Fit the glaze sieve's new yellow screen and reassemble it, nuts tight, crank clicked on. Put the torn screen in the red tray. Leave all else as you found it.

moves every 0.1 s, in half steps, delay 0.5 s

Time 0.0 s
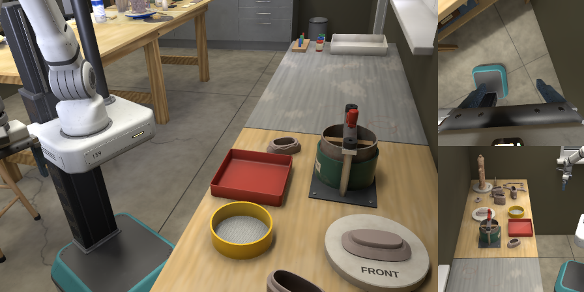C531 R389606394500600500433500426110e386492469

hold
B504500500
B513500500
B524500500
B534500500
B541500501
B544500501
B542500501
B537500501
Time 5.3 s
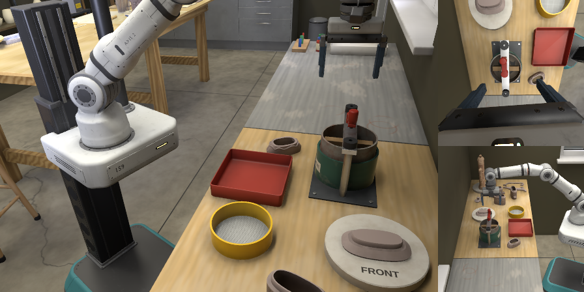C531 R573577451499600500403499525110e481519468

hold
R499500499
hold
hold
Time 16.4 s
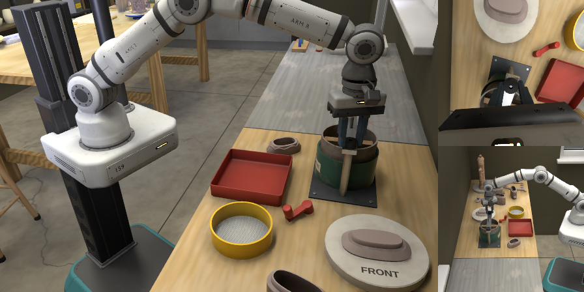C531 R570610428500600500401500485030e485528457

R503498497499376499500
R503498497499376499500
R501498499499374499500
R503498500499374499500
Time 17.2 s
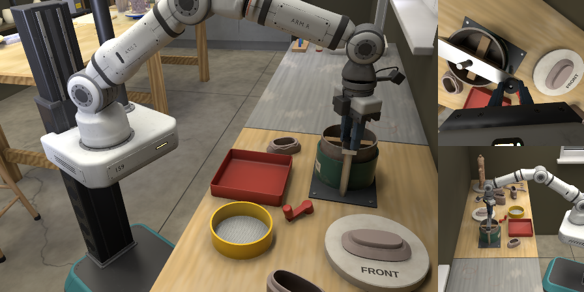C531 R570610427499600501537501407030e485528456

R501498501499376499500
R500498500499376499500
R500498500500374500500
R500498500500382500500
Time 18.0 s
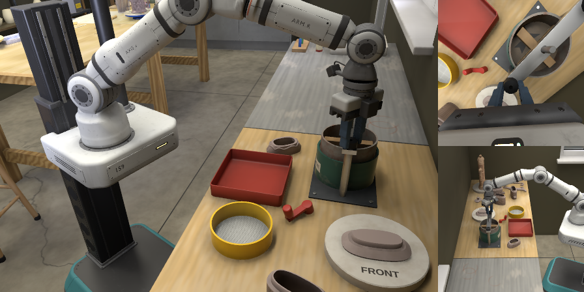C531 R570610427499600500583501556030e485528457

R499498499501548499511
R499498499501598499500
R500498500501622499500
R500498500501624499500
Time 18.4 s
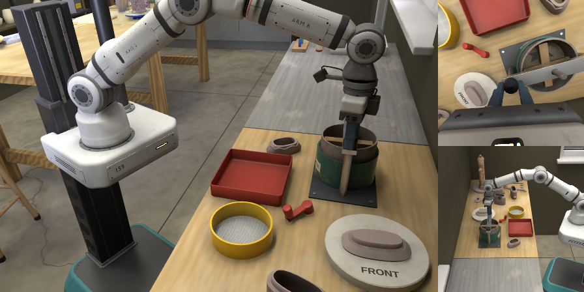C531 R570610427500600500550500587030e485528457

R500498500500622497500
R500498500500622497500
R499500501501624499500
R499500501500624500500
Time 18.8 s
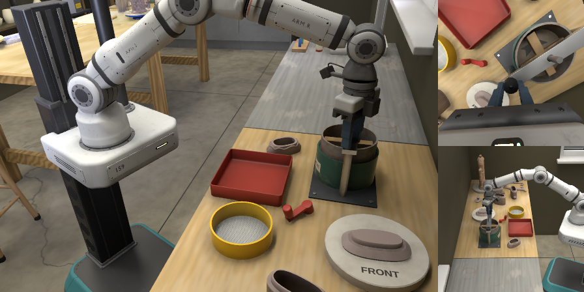C531 R570610427499600500582501557030e485528457

R500500500500622500500
R500500500501622499500
R500500500501624499500
R500500500500624500500
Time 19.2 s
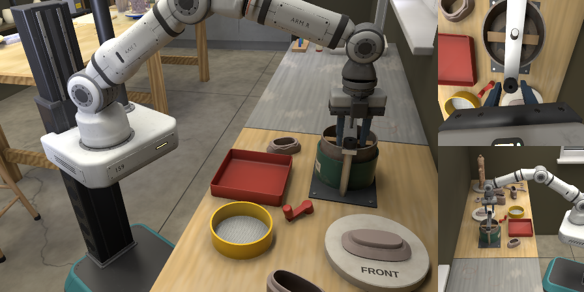C531 R570610427500600500596500472041e485528457

R500498503500622500500
R499500501501622499500
R500498500501622499500
R500500500500624500500
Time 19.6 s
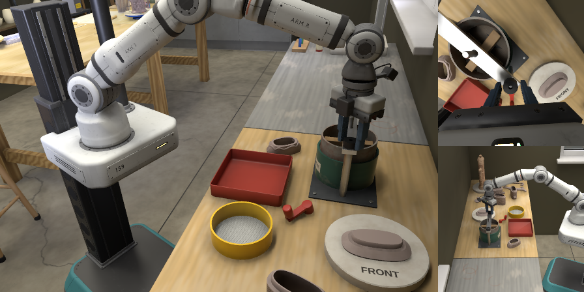C531 R570610427500600500539500408041e485528457

R500500500500624500500
R500500500501622499500
R499498499501622499500
R500500500501624499500
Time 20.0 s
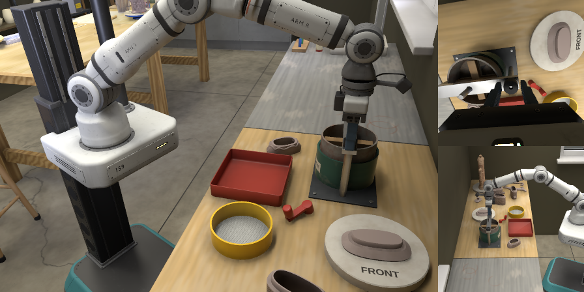C531 R570610427500600500454500411041e484528457

R500500500500624500500
R499498501500622500500
R499498501500622500500
R500500500501622499500
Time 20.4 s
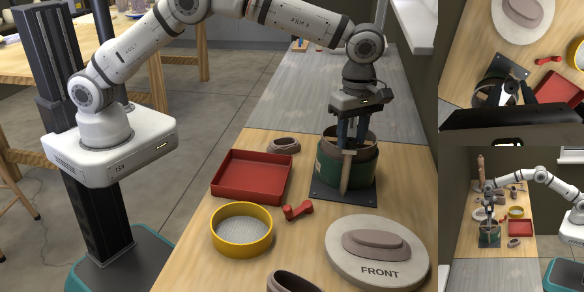C531 R570610427500600500402500480041e485528457

R500500500501624499500
R500500500500616500483
R500498500500574500500
R500500500500520500500
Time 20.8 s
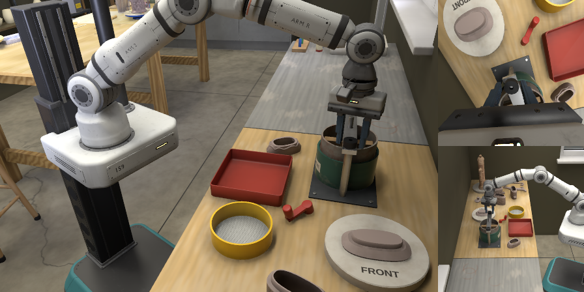C531 R570610427500600500422500563041e485528457

R500500500500456500500
R499500499500406500500
R499500499500380500500
R499500499500376500493
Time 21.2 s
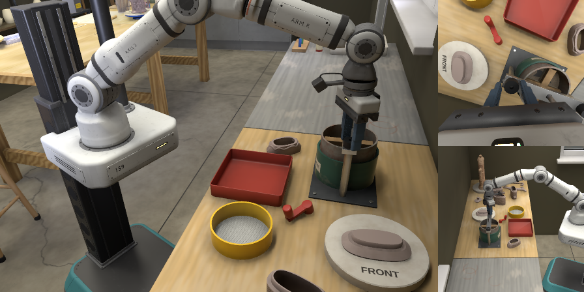C531 R570610427500600500495500600037e485528457

R499500499500376500500
R500500497500376500500
R500500497499376499500
R500500497499376499500
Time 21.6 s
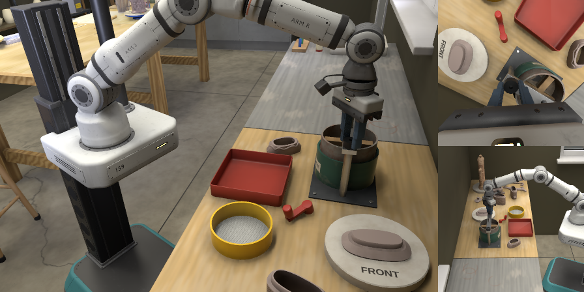C531 R570610427500600500457500590031e485528457

R500500497499376499500
R500500497499376499500
R500500497499376499500
R500500497499376499500
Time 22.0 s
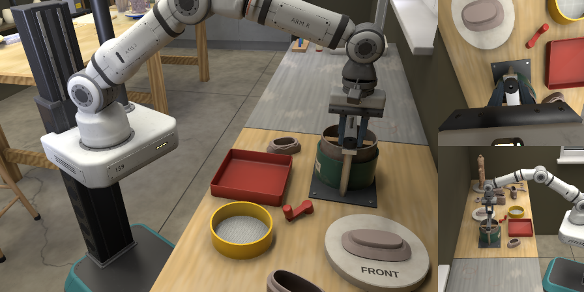C531 R570610428500600500403500524031e485528457

R501500499499376499500
R501500499499376499500
R501500499499376499500
R501500499499376499500
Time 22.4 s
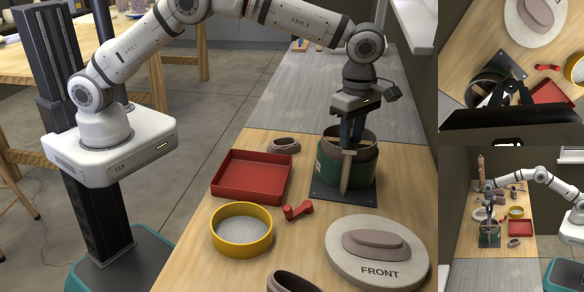C531 R570610428500600501420500440031e485528457

R501500499500376500500
R501500499499378501500
R501500499499378499500
R501500499499376499500
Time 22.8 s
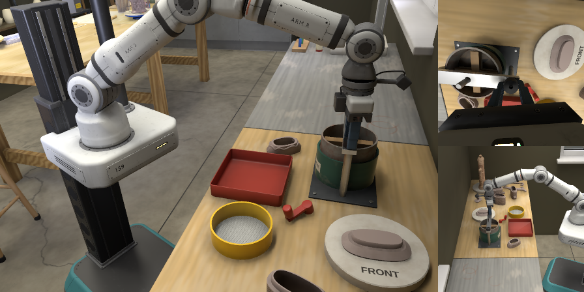C531 R570610427500600500497500400031e485528457

R501500499499376499500
R500500500499378499500
R500500500499378499500
R500500500499376499500
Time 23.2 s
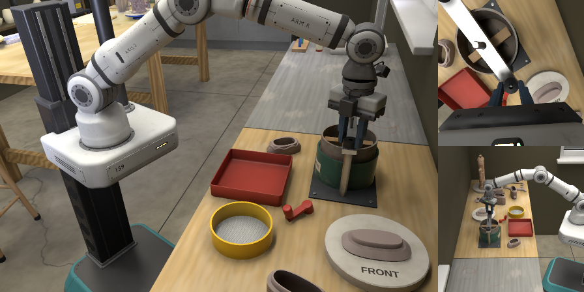C531 R570610427499600500575501434031e485528457

R500500500499376499500
R500500500500384500500
R500500500500426500500
hold
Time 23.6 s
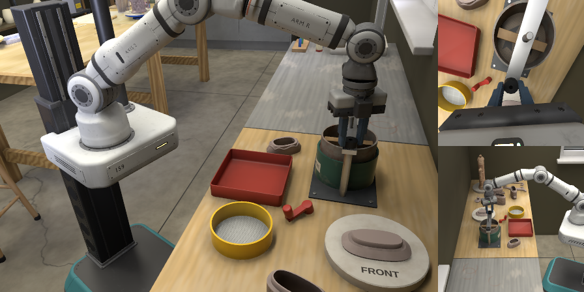C531 R570610427500600500599500516031e485528456

R500500500500496500500
hold
R500500500500508500510
R500500500500548500500
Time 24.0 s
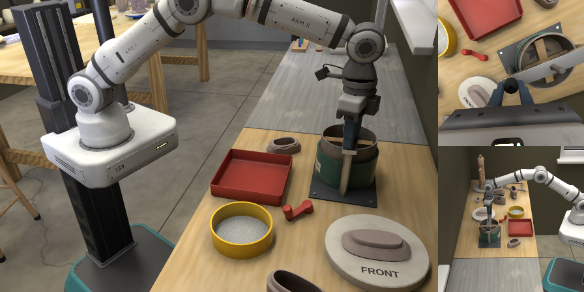C531 R570610427500600500554500584031e485528457

R500500500500594500500
R500500500500618500500
R500498500500622500500
R500498500500622500500
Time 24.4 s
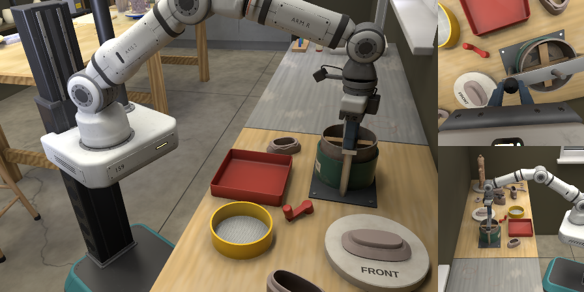C531 R570610427500600500550500586031e485528457

R500500500500624500500
R500500500500624500500
R499500501500622500500
R499498501500622500500
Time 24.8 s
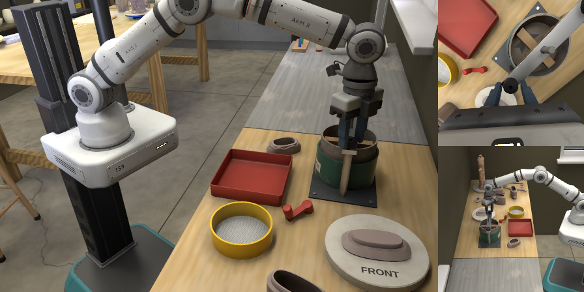C531 R570610427500600500593500537041e485528457

R500498500500622500500
R500500500500624500500
R499500499500624500500
R500500500500622500500
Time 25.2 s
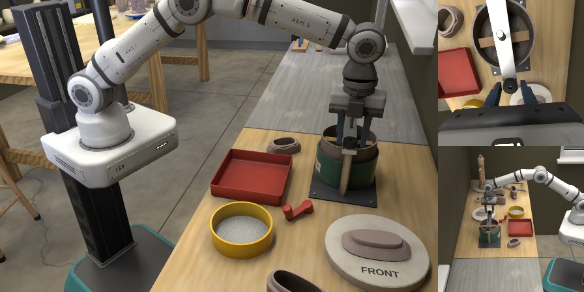C531 R570610427500600500588500452041e485528457

R500498500501622499500
R499500501501624499500
R497500500500624500500
R500500500500622500500
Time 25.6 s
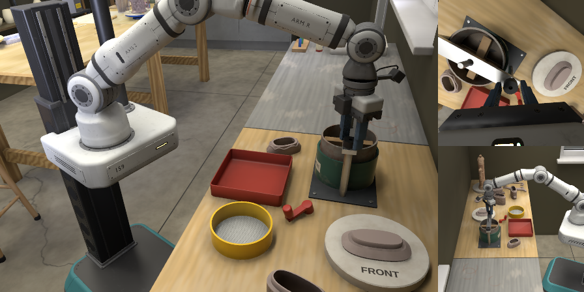C531 R570610427500600500518500402041e485528457

R501500501500622500500
R500498500500624500500
R500498500500624500500
R500500500500622500500
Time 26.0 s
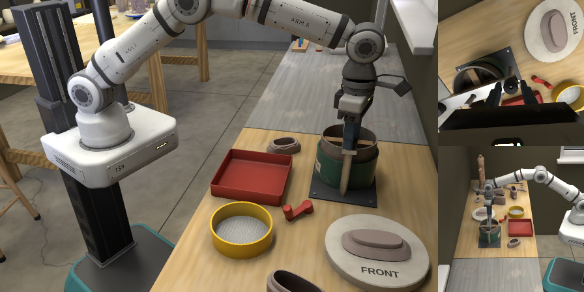C531 R570610427500600500435500424041e485528457

R500500500501622499500
R500500500500622497500
R500498500500624500500
R499500501500624500500
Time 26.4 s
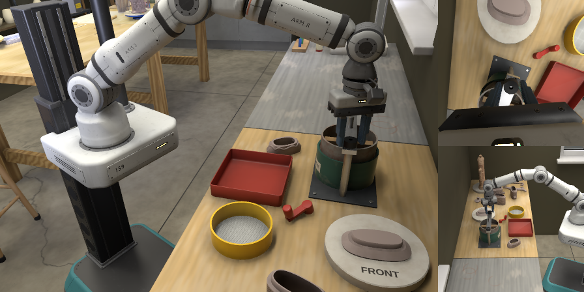C531 R570610427500600500400500502041e485528457

R500500500500614500483
R499498501500574500500
R500498500500520500500
R500500500500456500500
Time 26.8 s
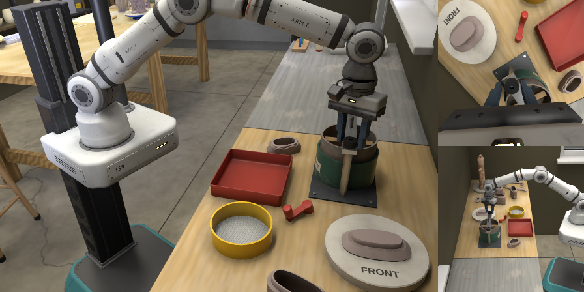C531 R570610427500600500438500578041e485528457

R499500499500406500500
R499500499500382500500
R499500499500376500500
R499500499500376500500
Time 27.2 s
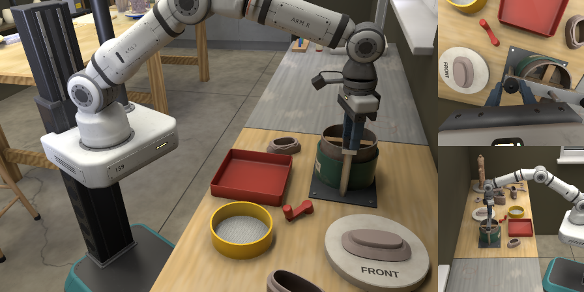C531 R570610427500600500499500600034e485528457

R500500497500376500500
R500500497500376500500
R500500497499376499500
R500500497499376499500
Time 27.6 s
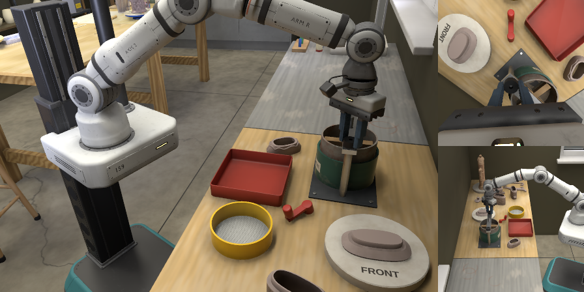C531 R570610427500600500438500579030e485528457

R500500497499374501500
R500500497497374500500
R500500497499376499500
R501500499500376500500
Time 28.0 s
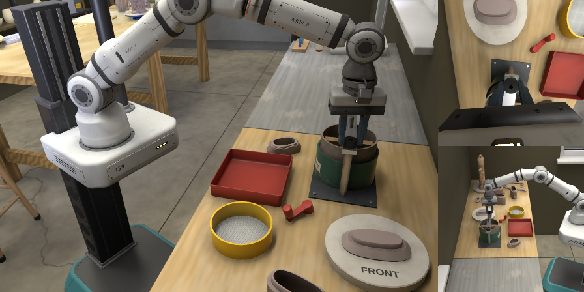C531 R570610428500600500400500502030e485528457

R501500499500376500500
R501500499499376499500
R501500499499378499500
R501500499499378499500
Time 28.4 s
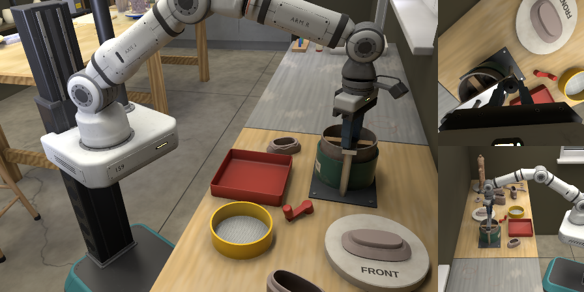C531 R570610428500600500436500423030e485528457

R501500499499376499500
R501500499499376499500
R501500499499376499500
R501500499499378499500
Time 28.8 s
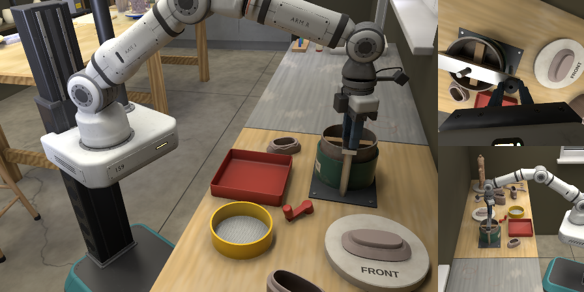C531 R570610427500600500519500402030e485528457

R500500500499378499500
R500500500499376499500
R500500500499376499500
R500500500499376499500
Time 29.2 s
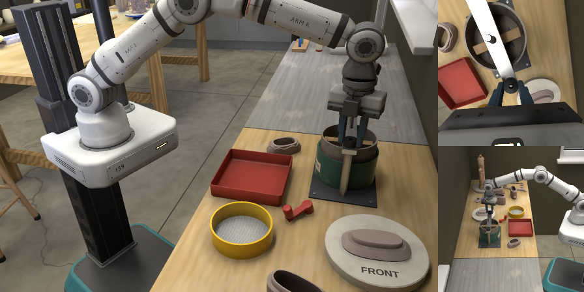C531 R570609427500600500588500452030e485528457

R500500500499386499500
R500500500500426500500
hold
hold
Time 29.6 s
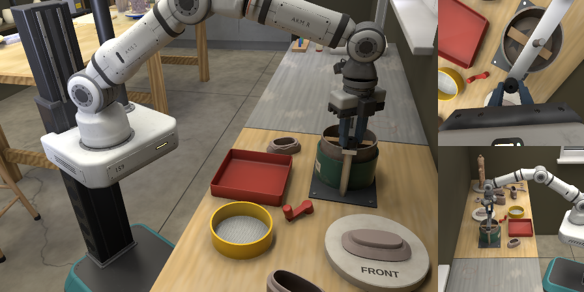C531 R570609427500600500592500538030e485528457

R500500500500500500500
R500500500500508500511
R500500500500548500500
R500500500500594500500
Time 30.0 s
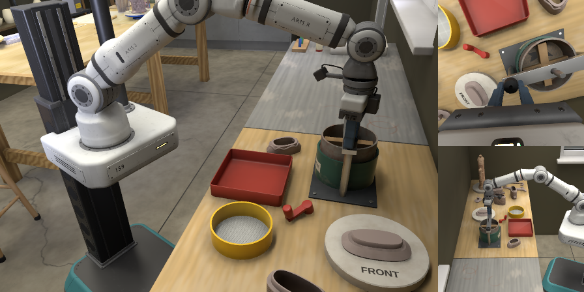C531 R570609427500600500550500587030e485528457

R500500500499618499500
R500500500499622499500
R500498500501622499500
R500498500501624499500
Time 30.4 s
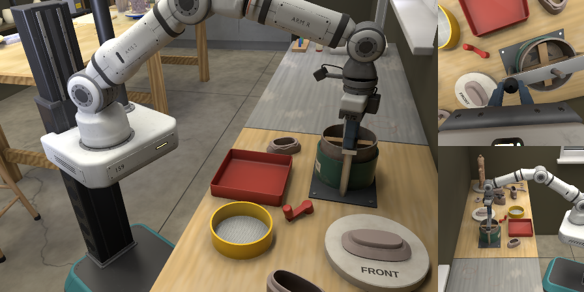C531 R570609427500600500554500584030e485528457

R499500499500624500500
R499500501500622500500
R499500501500622500500
R500498500500624500500
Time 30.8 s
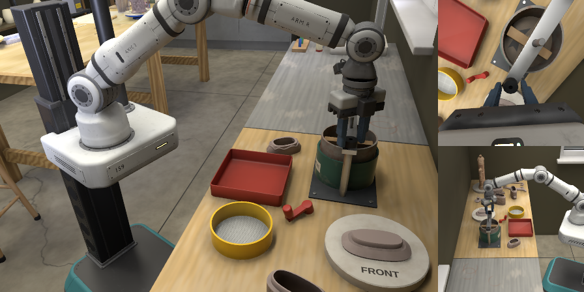C531 R570610427500600500599500517041e485528457

R500498500501624499500
R500500500501622499500
R500500500501622499500
R500500500500624500500
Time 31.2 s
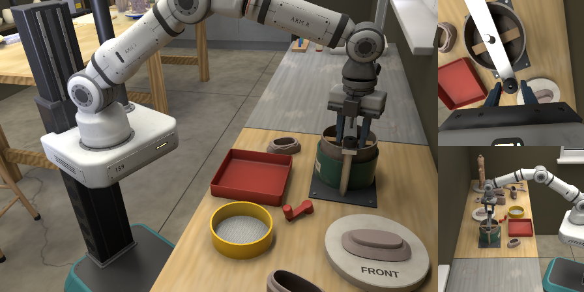C531 R570610427500600500575500434041e484528457

R499500501501624501500
R499500501503622500500
R500498500501622499500
R500498500500624500500
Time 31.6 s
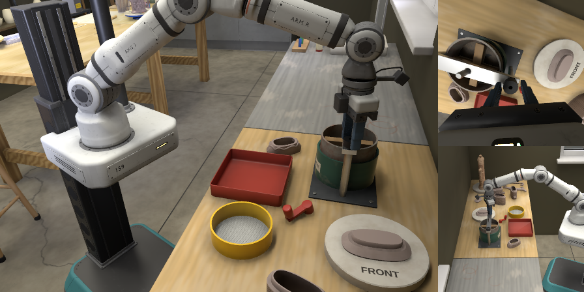C531 R570610427500600500497500400041e484528457

R500500500500624500500
R500500500500622500500
R500500500500622500500
R500498500500622500500
